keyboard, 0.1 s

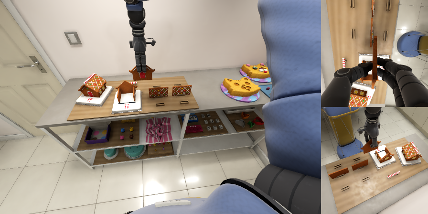R -113 353 666, -2 100 -3, 12 -2 -99, 2, tips 0 -14 176, 15 10 178, -15 11 178. Base. Camera 615, 0 72 70, 100 0 0

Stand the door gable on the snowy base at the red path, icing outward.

> a19 f6 s13 x2
